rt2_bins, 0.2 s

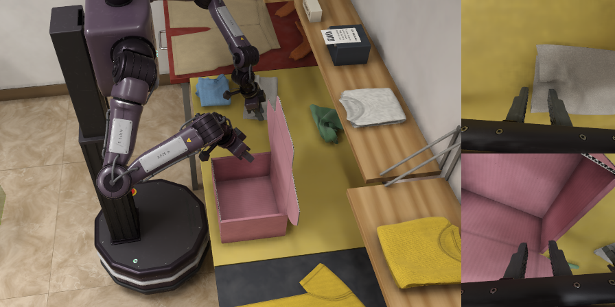R 378 -287 170, 51 12 -85, -43 89 -13, 31. L 499 36 24, 34 -1 -94, 23 97 7, 28. Base. Camera 153 -1335 1397, 11 65 -75, 98 -17 -1

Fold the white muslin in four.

0 128 128 128 128 128 128 184 129 127 123 128 128 128 189 128 128 128
